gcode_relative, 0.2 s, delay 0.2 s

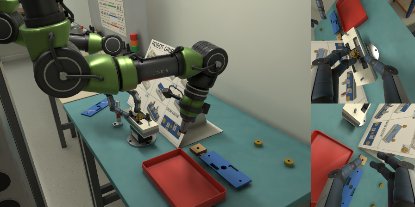R 408 -131 131, 10 54 -84, 67 59 46, 26, tips 0 -12 146, 12 40 147, -12 23 146. L 281 64 109, 26 -58 -77, -81 30 -50, 26, tips 0 11 146, 12 -40 147, -12 -23 147. Base. Camera 88 -821 584, 28 85 -45, 93 -35 -7

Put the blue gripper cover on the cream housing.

T1 G91 G1 X18.3 Y-29.6 Z-18.8 A-8.3 B3.3 C-10.4 S64.7
T1 M100 (thumb) 0.0 -1.8 -0.2
T1 M100 (index) 0.0 1.5 0.1
T1 M100 (middle) 0.0 1.6 0.0
T2 G91 G1 X6.6 Y24.4 Z12.2 A0.1 B0.8 C-0.3 S25.4
